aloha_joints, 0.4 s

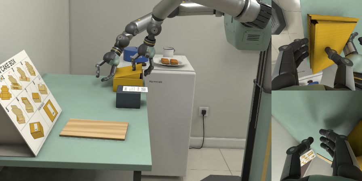R joints 88 10 -119 54 -24 10 -40, 787 8 56, 45 46 -77, -87 1 -50, 17, tips 0 -18 145, 23 16 146, 0 17 146, -23 17 146. L joints 109 12 -123 97 -51 1 -6, 580 11 103, 25 -12 -96, 97 0 26, 47, tips 0 33 144, 23 -31 147, 0 -32 147, -23 -30 147. Torso joints 802. Base. Camera 588 1847 559, 1 -95 -30, -100 -2 4
[1.911, 0.205, -2.140, 1.695, -0.897, 0.022, -0.101, 0.37, 0.000, 0.033, 0.144, 0.023, -0.031, 0.147, 0.000, -0.032, 0.147, -0.023, -0.030, 0.147, 1.531, 0.179, -2.072, 0.937, -0.416, 0.176, -0.702, 0.13, 0.000, -0.018, 0.145, 0.023, 0.016, 0.146, 0.000, 0.017, 0.146, -0.023, 0.017, 0.146, 0.802, 0.000, 0.000, 0.000]

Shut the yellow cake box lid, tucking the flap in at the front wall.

[1.859, 0.179, -2.141, 1.571, -0.914, 0.188, -0.162, 0.36, 0.000, 0.031, 0.144, 0.023, -0.032, 0.147, 0.000, -0.033, 0.147, -0.023, -0.031, 0.147, 1.531, 0.180, -2.072, 0.937, -0.416, 0.175, -0.702, 0.13, 0.000, -0.018, 0.145, 0.023, 0.016, 0.146, 0.000, 0.016, 0.146, -0.023, 0.017, 0.146, 0.802, 0.000, 0.000, 0.000]
